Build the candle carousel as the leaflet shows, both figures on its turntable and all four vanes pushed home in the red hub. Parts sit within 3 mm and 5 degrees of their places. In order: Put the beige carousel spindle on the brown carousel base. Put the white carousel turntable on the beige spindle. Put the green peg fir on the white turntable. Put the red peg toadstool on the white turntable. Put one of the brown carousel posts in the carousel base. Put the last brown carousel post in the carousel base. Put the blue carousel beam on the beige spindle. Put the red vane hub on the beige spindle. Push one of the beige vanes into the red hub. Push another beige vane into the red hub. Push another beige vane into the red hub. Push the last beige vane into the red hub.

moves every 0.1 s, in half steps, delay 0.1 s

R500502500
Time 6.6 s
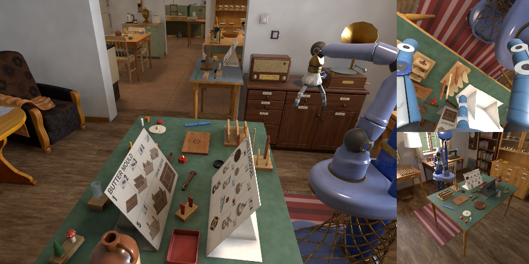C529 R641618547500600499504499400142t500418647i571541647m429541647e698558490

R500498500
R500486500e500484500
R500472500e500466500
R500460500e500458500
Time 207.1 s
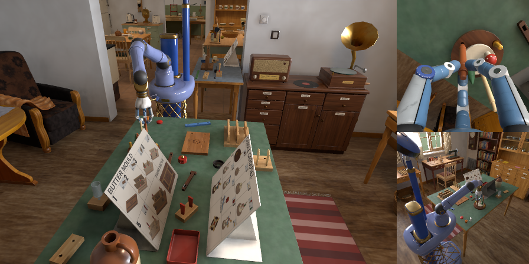C529 R426660565501600499517499402010t500487646i512506646m489506646e410571642

R500512500
R500512500
R500516500
R500518500
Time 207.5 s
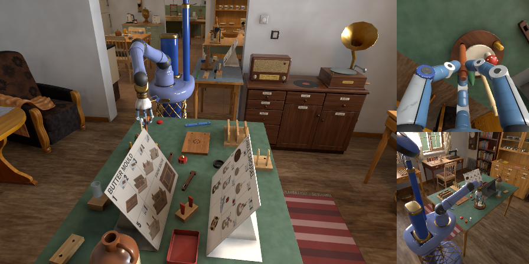C529 R426661565501600498517498402010t500487646i512506646m489506645e410572641

R500518500
hold
hold
R498504499
R498492499
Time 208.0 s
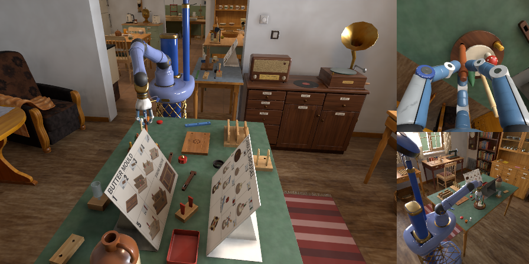C529 R426662565501600498517498402010t500487646i512506646m489506645e410572641

R500480500
R502472501
R500482500
hold
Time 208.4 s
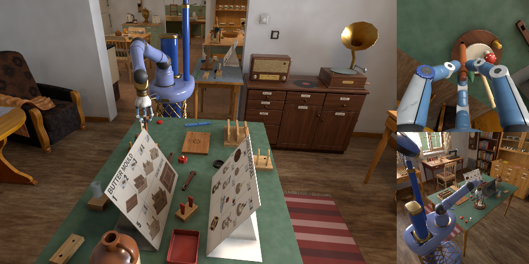C529 R426657565501600498517498402010t500487646i512506646m488506646e410570642

hold
hold
R499504502503500499500
R499510502
R500512500
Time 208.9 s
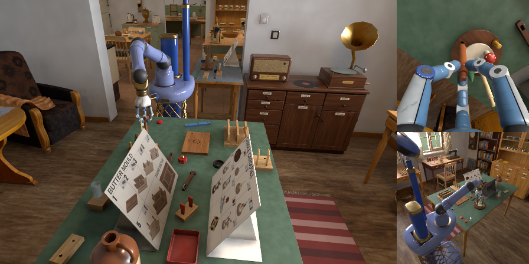C529 R426658565501600499517499402010t500487646i512506646m488506646e410571642

R500512500
R500512500
R500512500
R502512501
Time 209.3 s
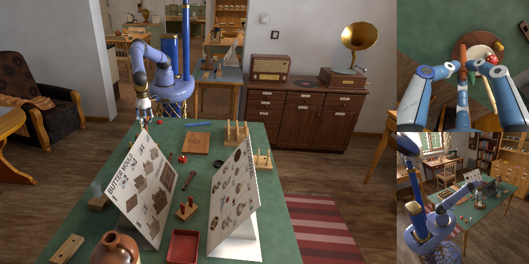C529 R426661565501600500517500402010t500487646i512506646m488506646e410572641

R502512501
R500512500
R500512500
hold
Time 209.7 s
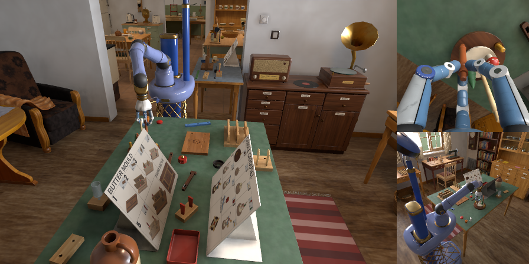C529 R426663565501600500517500402010t500487646i512506646m488506646e410573641

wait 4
Rt500505498i493496497m507496497
Rt500501500i499500500m501500500
Rt500499500i501500500m499500500
Rt500498500i501501500m499501500
Rt500498499i501501499m498501499
Rt500497499i502501499
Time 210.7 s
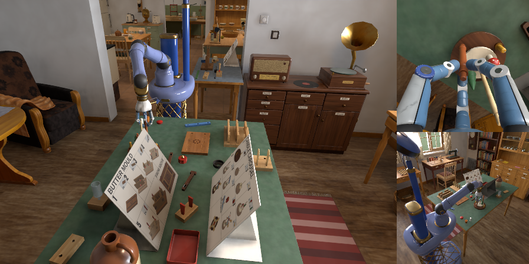C529 R426664565501600500517499402014t500485647i514507646m487507646e410573640

Rt500492500i507505500m493505500
Ri506504501
hold
hold
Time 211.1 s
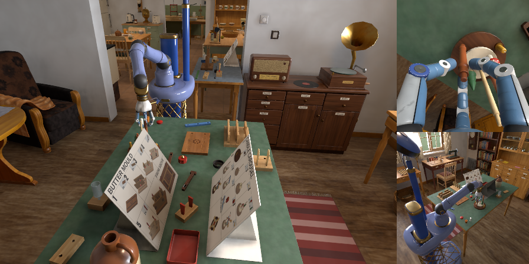C529 R426664565501600500517500402027t500478646i519510646m481510646e410573640

Ri501501500
hold
hold
R500476500t500494500i505503500m495503500
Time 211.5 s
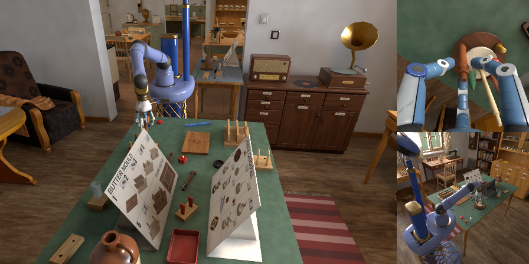C529 R426664565501600500517500402031t500477646i520512647m479512646e410573640

R501450503t500488500i510506500m490506500
R515438515t500488500i511506500m490506500
R533440528
R560466549502498501500e510452528
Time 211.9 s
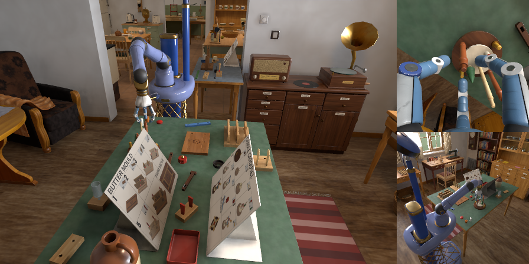C529 R427655567501600499517499402050t500466646i528516647m471516646e411568643

R582496568502496501500
R592510575
R592512578501498498500
R590512579501496498500
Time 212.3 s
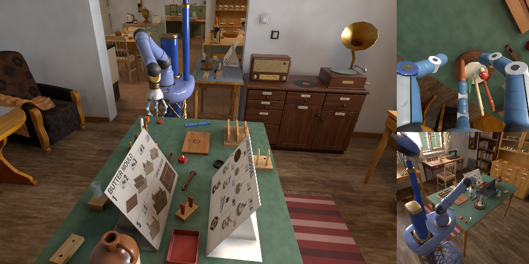C529 R443652580500600499519499402057t500463646i532518647m468518646e415557649

R590512579503496499500
R592512578503496499500
R591512577e536480512
R591512577501498498500e539484511
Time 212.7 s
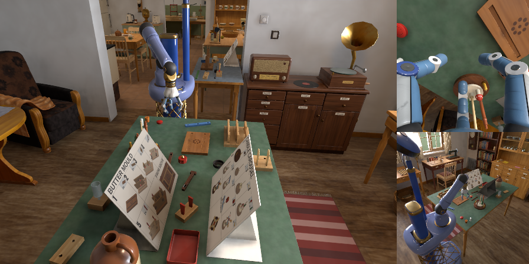C529 R464655597500600500522500402057t500463646i532518647m468518646e424550654

R591512577500496500500e545486508
R591510577502496501500e548490507
R589512576
R587524575501498498500
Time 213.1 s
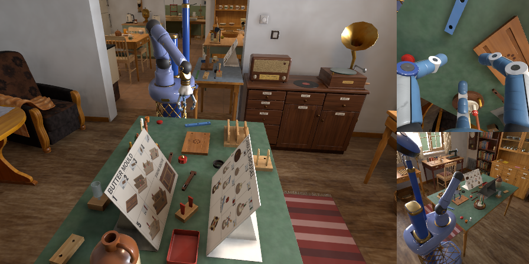C529 R484658614500600500524500403057t500463646i532518647m468518646e434547656

R579538569501496498500
R553566546
R525588522
R508580506
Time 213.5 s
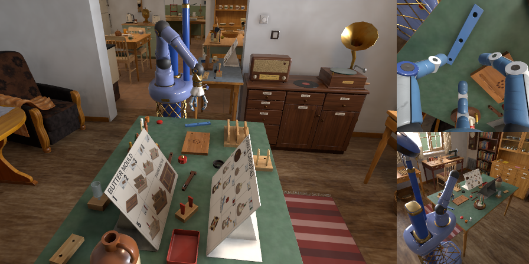C529 R500667628500600500525500403058t500463646i532518647m468518646e447549654

R500556500
R497528501
hold
hold
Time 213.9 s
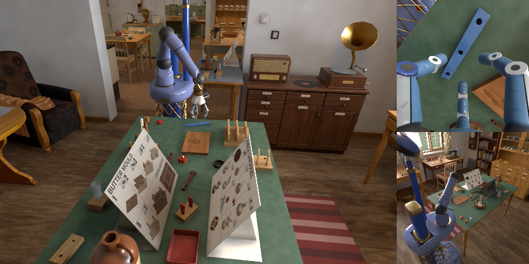C529 R501680629500600500526500403058t500463646i532518647m468518646e453556649

hold
hold
hold
R501520498e503516486
R501542498
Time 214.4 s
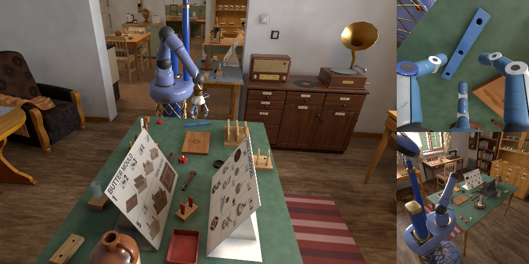C529 R501680629500600500525500403058t500463646i532518647m468518646e452555649

R501554498
R499556502
R499548502
R500536500
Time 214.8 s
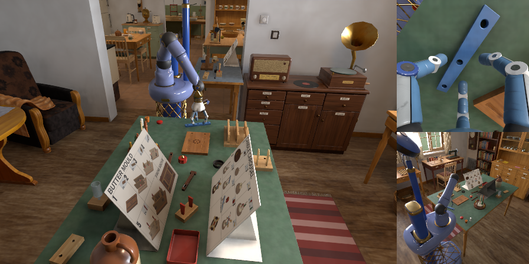C529 R501693629500600500525500403058t500463646i532518647m468518646e457562645

R500518500
hold
hold
Rm500500501
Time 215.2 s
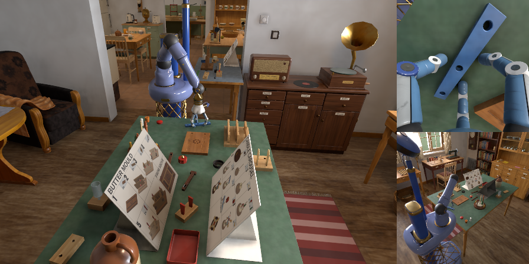C529 R501696629500600500525500403058t500463646i532518646m468518646e459565644

Rt500502500i498499500m501499501
Rt500504500i496498500m503498500
Rt500504500i496498500m504498500
Rt500504500i496498500
Rt500504500i496498500m504498500
Rt500504500i496498500m504498500
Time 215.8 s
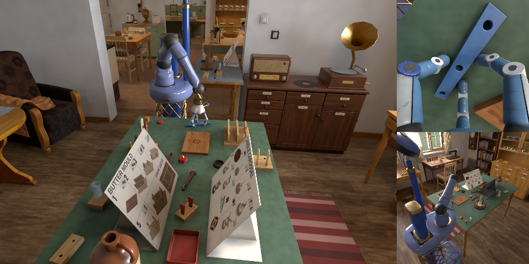C529 R501696629500600500525500403050t500468646i528516646m470517646e459565644

Rt500504500i496498500m504498500
Rt500504500i496498500m504498500
Rt500504500i496498500m504498500
Rt500504500i496498500m504498500
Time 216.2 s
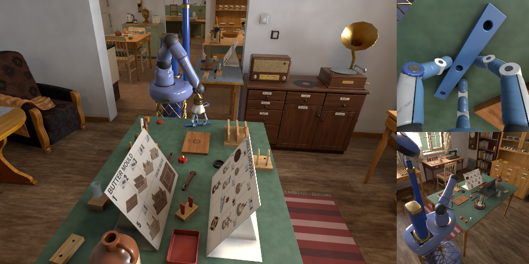C529 R501696629500600500525500403041t500473646i524514646m473516646e459565644

Rt500499500i501500500m504498500
Ri501500500m504498500
Rm504497500
hold
Rm504497500
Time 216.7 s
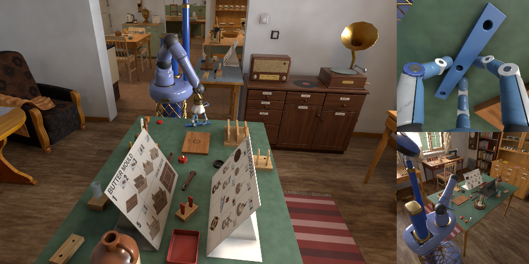C529 R501696629500600500525500403037t500473646i523514647m477514646e459565644

Rm504497500
Rt500503499i496497499m503498499
Rt500507498i492495497m506496497
Rt500511497i488492495m510494495
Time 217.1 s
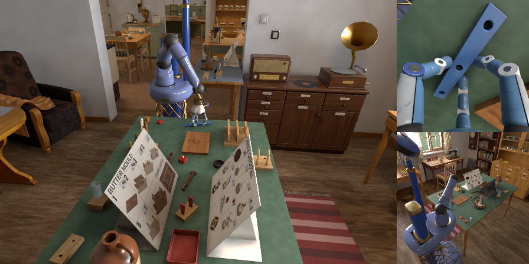C529 R501696629500600500525500403035t500472646i522513647m480512647e459565644

Rt500510497i491494496m509494496
Rt500511496i494494497m506493497
Ri498494498m502493498
Ri500494499m500492498
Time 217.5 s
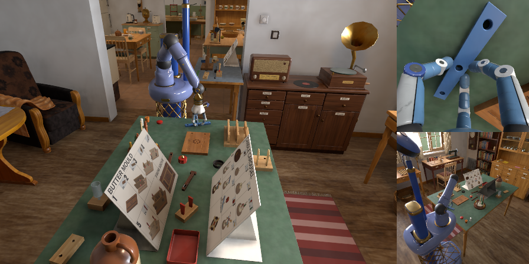C529 R501696629500600500526500403024t500474646i513511644m487511644e459565644

Ri501493499
Ri496495497m505494497
R500496500
R500476500
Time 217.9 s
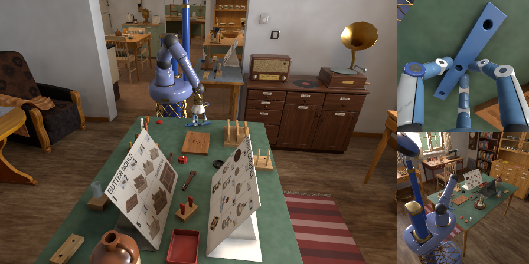C529 R501696629500600500525500403024t500474646i513511644m487511644e459565643

R500448500
R500418500
R498396499
R498384499e449444541
